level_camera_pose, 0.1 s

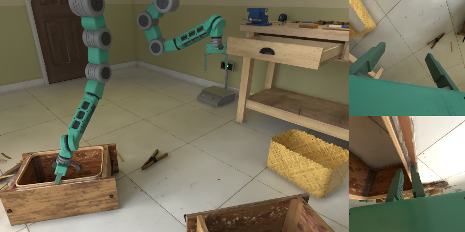R -598 843 991, -40 91 -8, 21 0 -98, 19. L 239 362 1405, 4 100 -7, -99 5 12, 104. Base. Camera 1067, 0 43 90, 100 0 0
R350711498460591492521500402019 L560591601504600493401505512104 B500500500

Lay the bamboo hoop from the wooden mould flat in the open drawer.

R351711498460591492521500402000
